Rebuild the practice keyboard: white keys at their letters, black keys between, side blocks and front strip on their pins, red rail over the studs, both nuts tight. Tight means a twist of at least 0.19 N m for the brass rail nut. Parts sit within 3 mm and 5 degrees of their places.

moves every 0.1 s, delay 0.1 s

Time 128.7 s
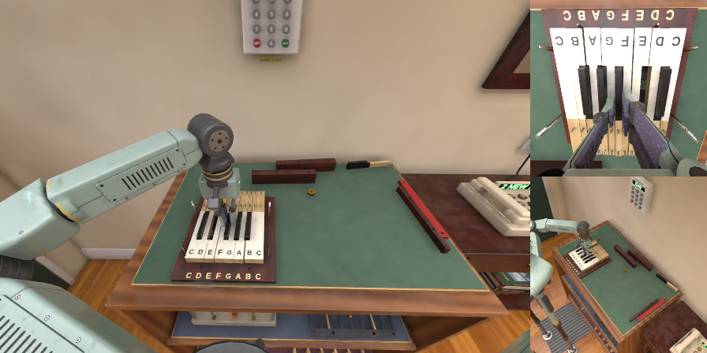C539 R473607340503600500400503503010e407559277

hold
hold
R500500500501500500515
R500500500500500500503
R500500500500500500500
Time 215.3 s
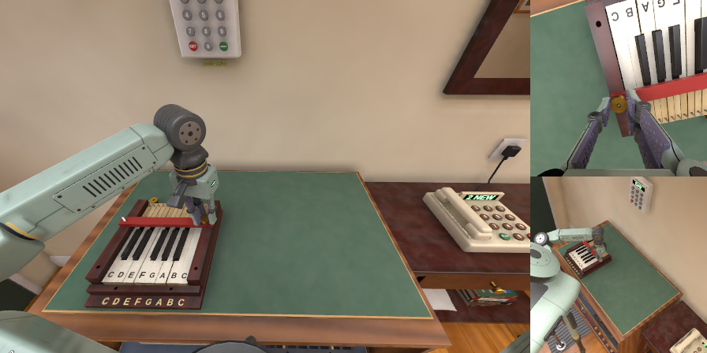C539 R460601335500600500411500545024e404562267

R500500500500511499500
hold
hold
R500500500500500500514
R500500500500500500507
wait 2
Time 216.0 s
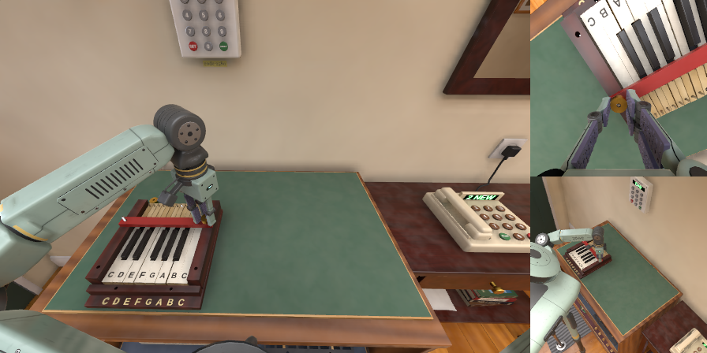C539 R460601335500600500415500553024e404563268

hold
hold
R500500500500496500500
R500500500500477500500
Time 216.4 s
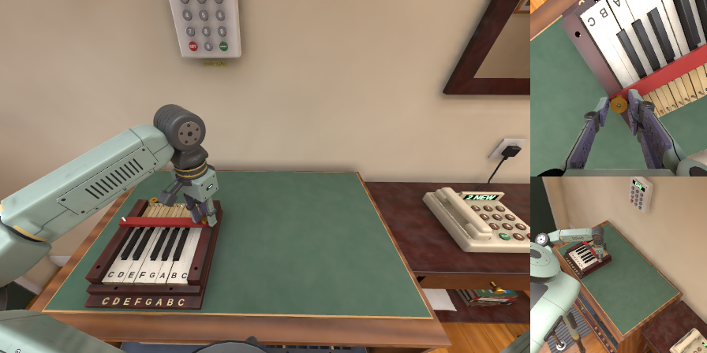C539 R460601335500600500415500553031e404563268

R500500500500456500500
R500500500500446500500e504477492
R500499501500445500500
R500499501500446500500
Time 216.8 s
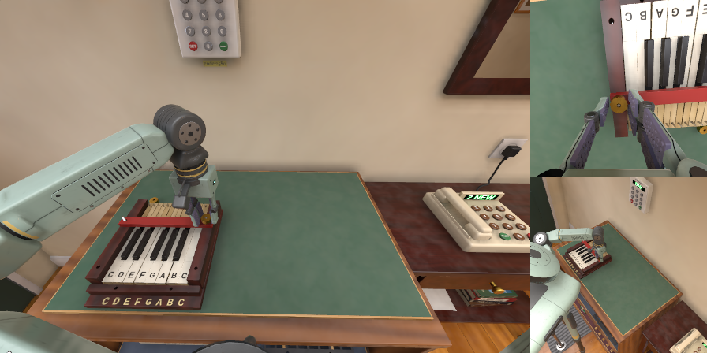C539 R460601335500600500400500491031e405554265

R500500500500445500500
R500500500500444499500
R500500500500444500500e503489495
R500500500500444500500e501496498
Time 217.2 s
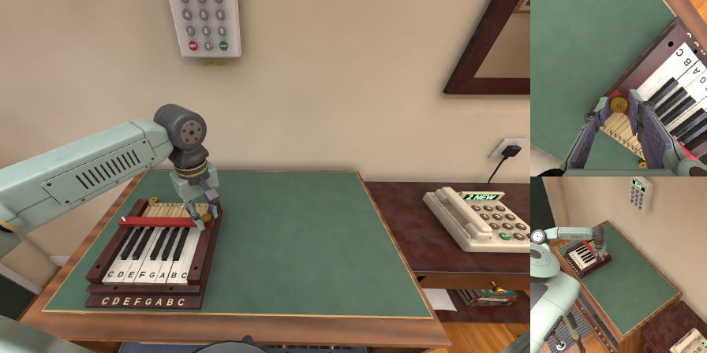C539 R460600335500600500431500428031e407547262

R500500500500445500500e499501500
R499500500500445500500e500499499
R500500500500446500500e500500499
R500500500500444500500e499503501
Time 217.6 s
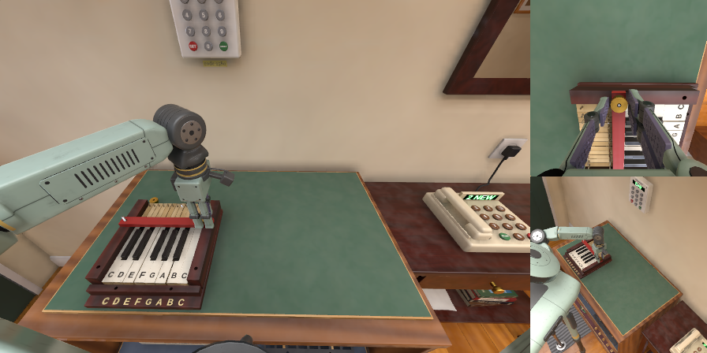C539 R459601335500600500518500402031e407546262

R500500500500444500500e500501501
R500500500500444500500e500500499
R500500500500444500500e501497498
R499500500500444500500e500499499
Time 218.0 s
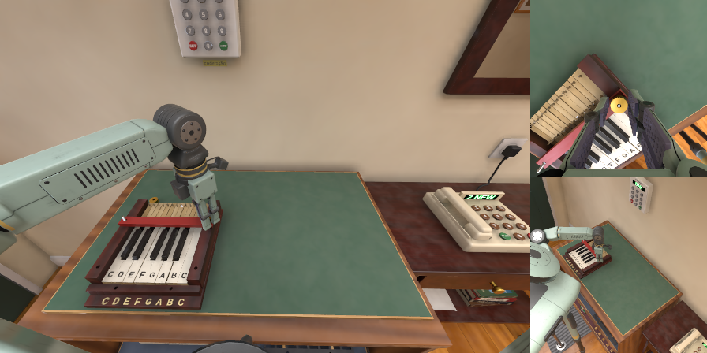C539 R460600335500600500585500448031e407546262

R499500500500446500500e500498499
R500500500500445500500e499503501
R500500499499445500500e501498499
R500500499499445500500e500501500
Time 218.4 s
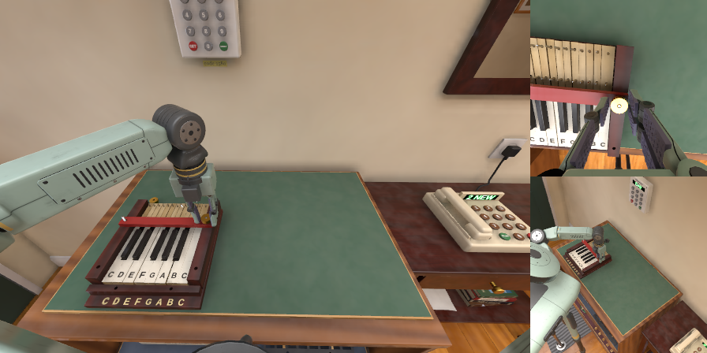C539 R459600335500600500596500528031e407546262

R500499500500445500500e500500500
R501500500500445500500e499502501
R500500500500445500500e500498499
R500500500500446500500e500500500
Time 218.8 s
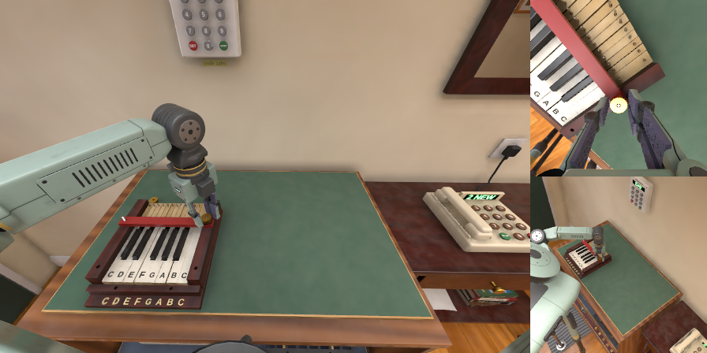C539 R459600335501600500545500589031e407546261

R500500500500444500500e501497499
R501500500499445500500e501499501
R500500500499447500500
R500500500500468500500e503492498
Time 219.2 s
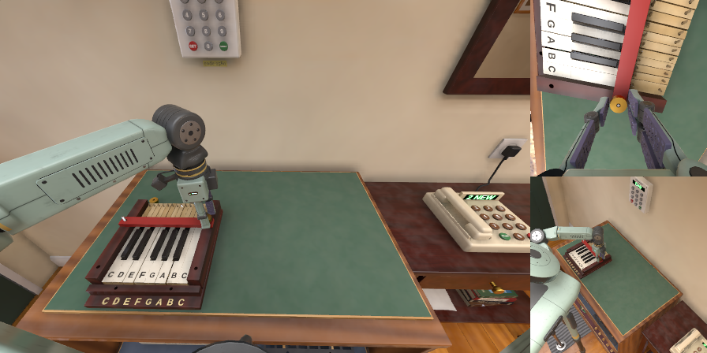C539 R460600335501600500473500596031e407545261

hold
hold
hold
R500500500500500500469
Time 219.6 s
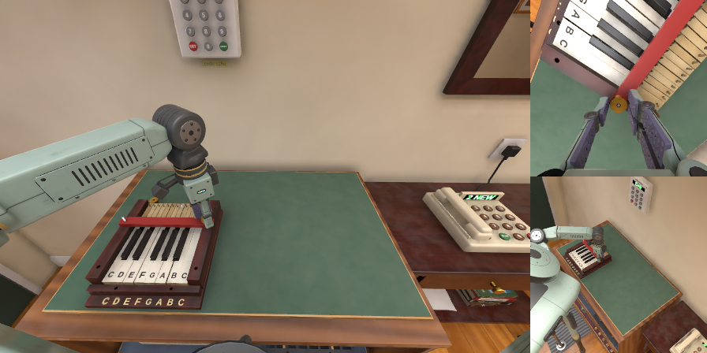C539 R460601335501600500447500585031e408543261

hold
hold
hold
hold
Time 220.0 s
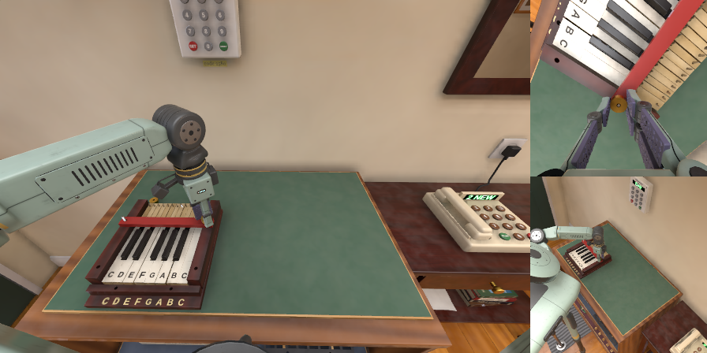C539 R460601335501600500447500585025e408543261

hold
R500500500500513500500
R500500500500535500500
R500500500500550500500
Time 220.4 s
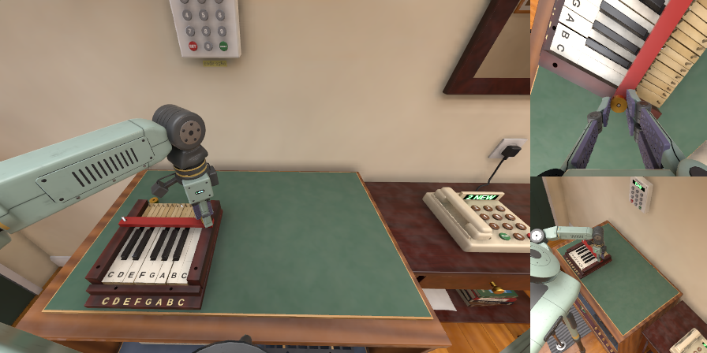C539 R460601335500600500469500595024e407546262

R500500500500554500500e493526509
R500500500500555500500
R500500500500555499500e496517505
R500500500501555499500e499505500
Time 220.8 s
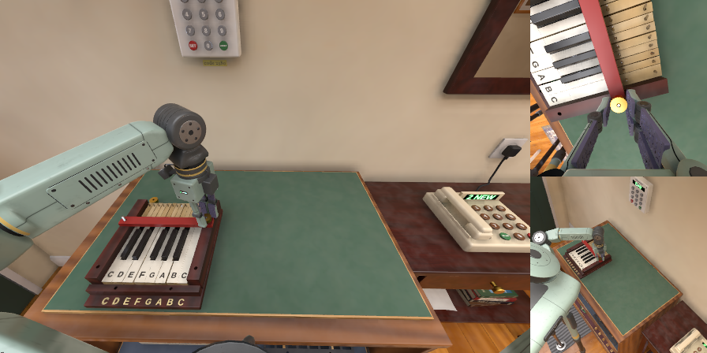C539 R460600335500600499549500587024e405555265

R500500500501555500500e500500499
R500500501501556500500e500499499
R500500501500556499500e500500500
R500500501500555499500e499501499
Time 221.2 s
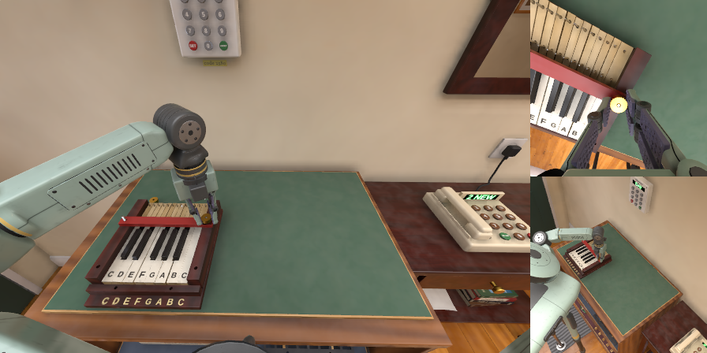C539 R459600335500600500598500522024e405555265

R500500501501555499500e499505501
R500500501501556499500e499502499
R500500501501556499500e499504500
R500500501500555500500e500498499
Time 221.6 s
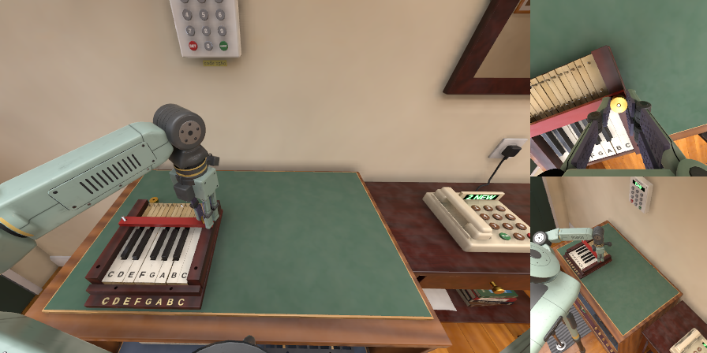C539 R459600335500600500582500443024e404556265

R500500501500556500500e500501501
R500500501500555500500e500498499
R500500501500555499500e500501501
R500500501500555499500e500497498
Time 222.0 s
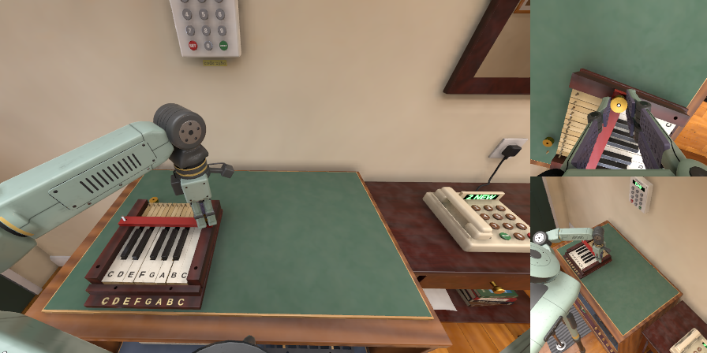C539 R459600335500600500513500401024e405556265

R500500501501555500500
R500500500501556500500e500501500
R500500500500556500500e499502500
R500500500500555500500e500497499
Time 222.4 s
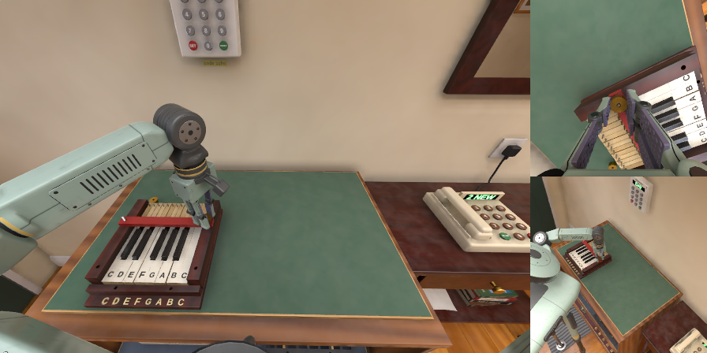C539 R460600335500600500444500417024e405556265

R500500500500555499500e500499499
R500500500500555499500e500498498
R500500500501555500500e500502500
R500500500501556500500
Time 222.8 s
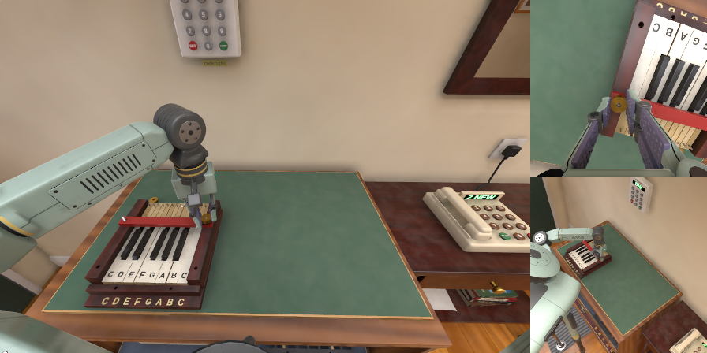C539 R460600335500600500400500497024e405556265

R500500500500555499500
R500500500500543499500
R500500500500521500500
hold
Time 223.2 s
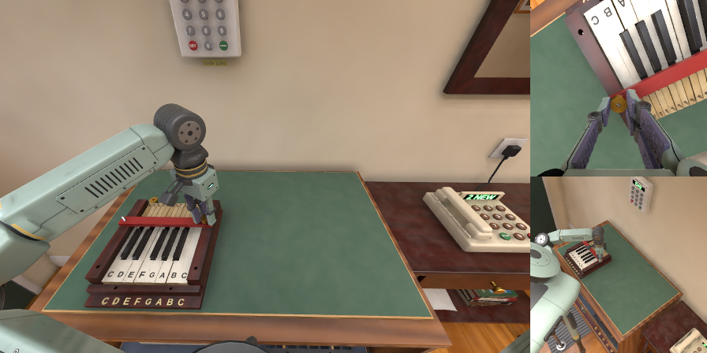C539 R460600335500600500415500553024e404562268

hold
R500500500500500500515
R500500500500500500507
hold
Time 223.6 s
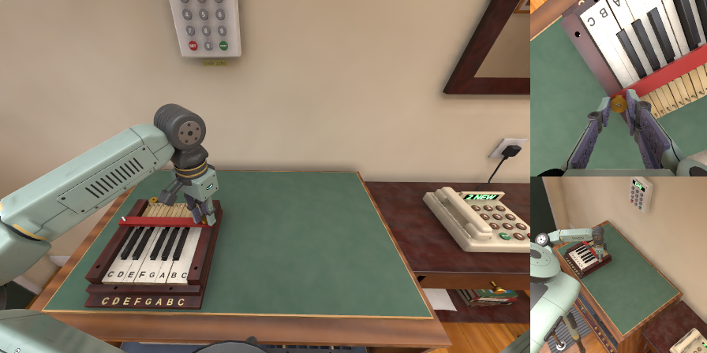C539 R460600335500600500416500554026e404562268

hold
R500500500500496500500e500495497
R500500500500477500500
R500500500500456500500
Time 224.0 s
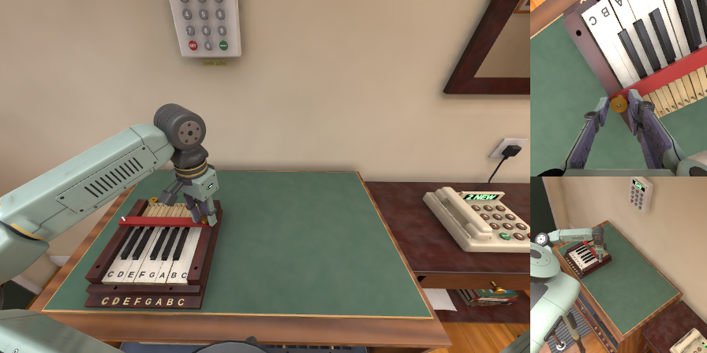C539 R460600335500600500409500540031e404560267

R500500500500447500500
R500500500500446500500
R500500500500444500500
R500499501500445500500e506475491
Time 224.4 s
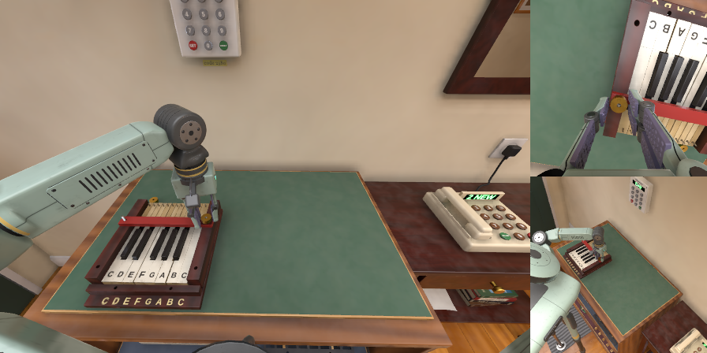C539 R460601335500600500408500460031e406551264

R500500501500446500500
R500500500500445500500e502492497
R500500500500445499500e500500499
R499500500500444500500e499502499
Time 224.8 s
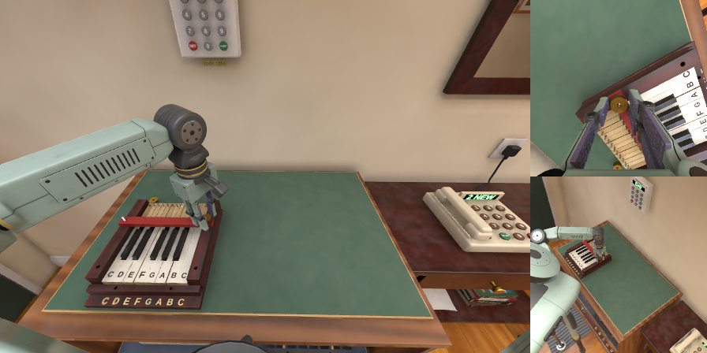C539 R460601335500600500458500409031e407546262

R499500500500445500500e499503500
R500500500500445500500e500501500
R500500500500445500500e500500500
R500500500500444500500e501498500
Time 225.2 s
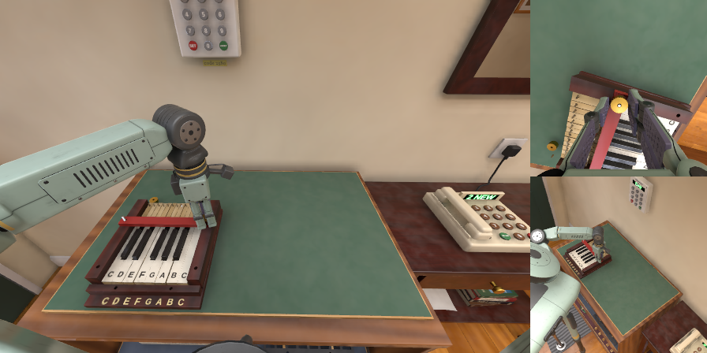C539 R459601335501600500547500412031e407546262

R500500500500444500500e499503501
R500500499499444500500e500499499
R500500500499445500500e499501500
R499499500500446500500e500500500
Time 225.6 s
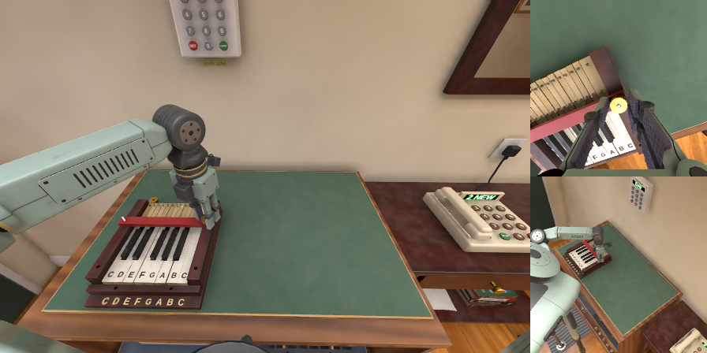C539 R459601335501600500597499477031e407546262

R500500500500446500500e499503500
R500500499500445500500e501498499
R500500500500445500500e501499500
R500500500499444500500e500502502
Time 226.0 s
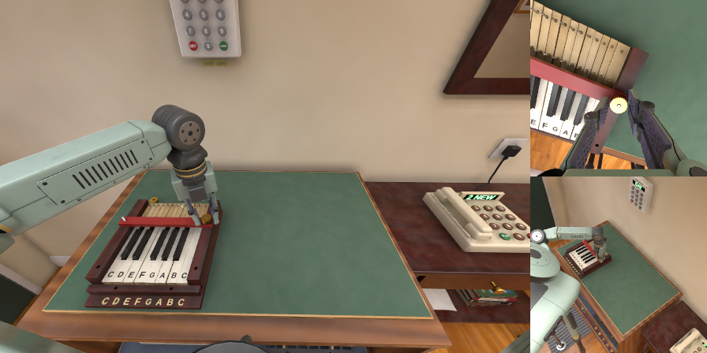C539 R459601335501600500583499555031e407546261

R501500500499444500500e500501502
R500500500500444500500e500500500
R500500499500445501500e501497499
R500500500499445500500e501499501
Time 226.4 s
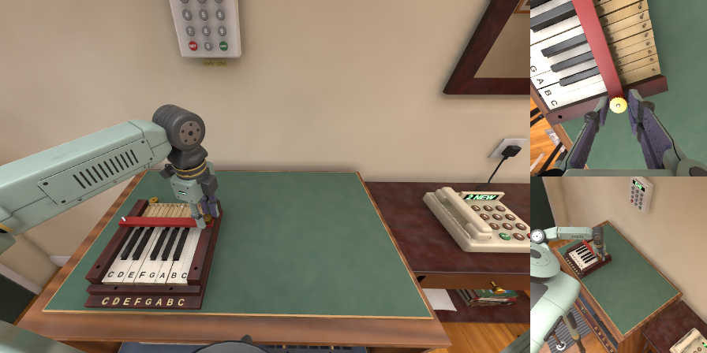C539 R459601335500600500514500599031e407546261

R500500500499445500500e501498500
R500500500500448500500
R500500500500467500500
R501500500500488500500
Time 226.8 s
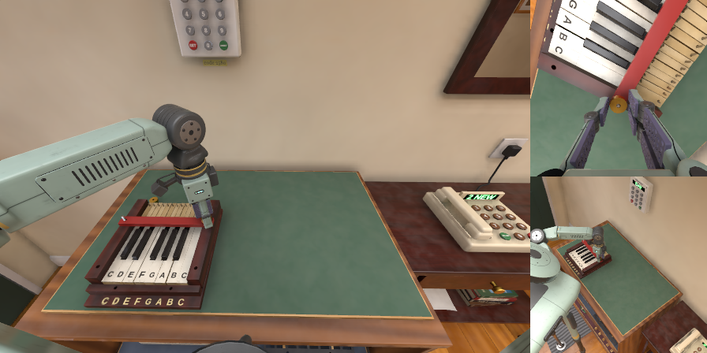C539 R459600335500600500448500586031e408542261

hold
R500500500
R500499500500501500469
hold
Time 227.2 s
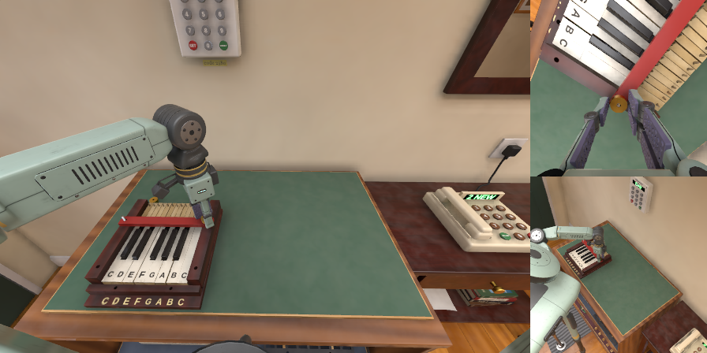C539 R460600335500600500447500585031e408542260

hold
hold
hold
hold
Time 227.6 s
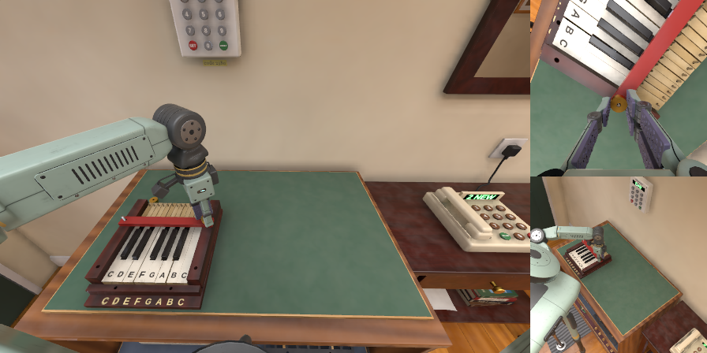C539 R460600335500600500447500585024e408542261

R500500500500504500500
R500500500500523500500
R500500500500544500500e492522507
R499500500501553500500
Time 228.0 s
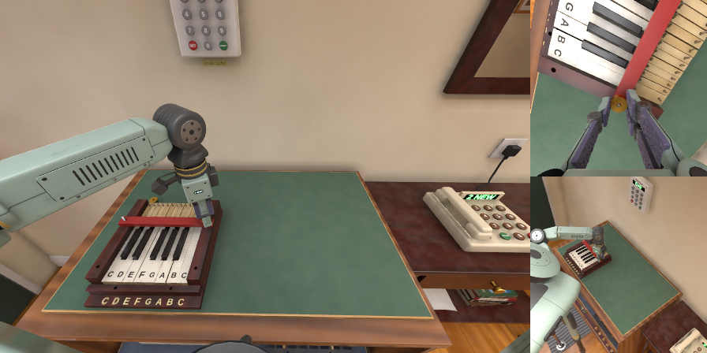C539 R460600335500600500479500598024e407547262

R499500500501554499500
R499500500500555499500
R500500501500554500500e497513505
R500500501501555500500e499506502
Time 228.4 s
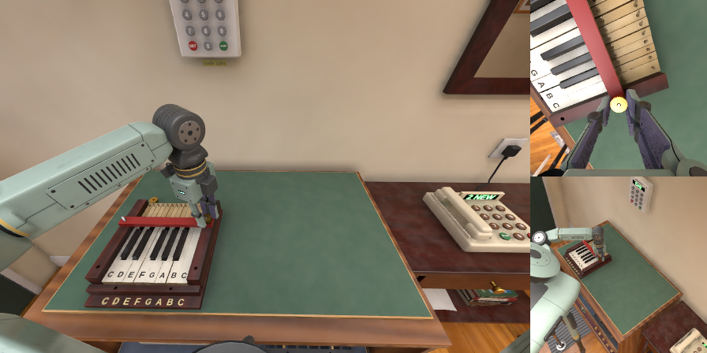C539 R460600335500600499558500582024e405555265

R499500501501555500500e500500499
R499500501501556500500e500500499
R500500501501556499500e500498498
R500500501500554499500e500499500
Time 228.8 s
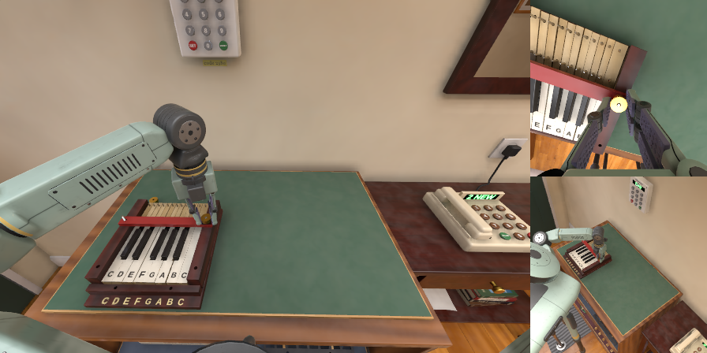C539 R459600335500600500597500523024e405555265

R500500501500556499500e500498499
R500500501501555499500e500501500
R500500501501556499500e499506501
R500500501501556500500e500502501
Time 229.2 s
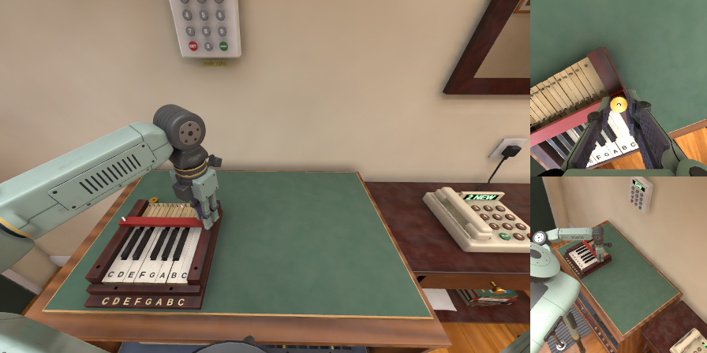C539 R459601335500600500576500435024e404556265

R500500501500555500500e500501501
R500500501500554500500e500498499
R501500501500555500500e499501500
R501500501500554499500e500498499
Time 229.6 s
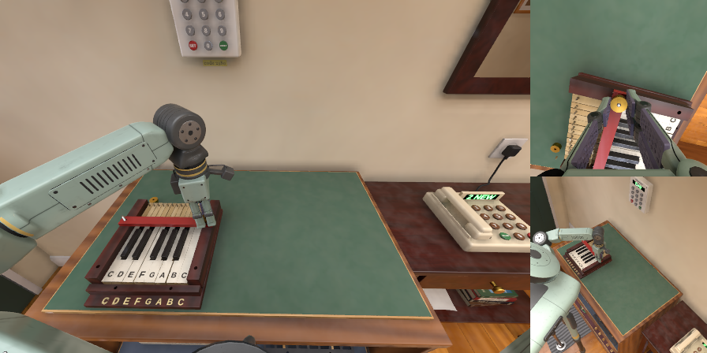C539 R459601335500600500503500400024e405556265

R501500500500556499500e500499499
R501500500501555500500e500498498
R501500500501556500500e499504501
R500500500500556499500e500500500
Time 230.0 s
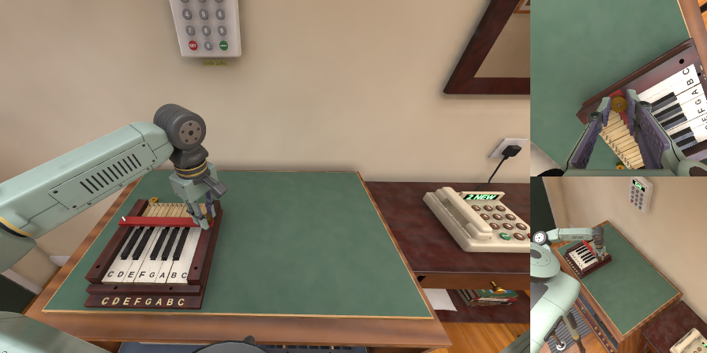C539 R460601335500600500436500423024e405555265

R500500500500556499500e499502499
R500500500501556500500e500498498
R500500500501555500500e500501500
R500500500500555500500
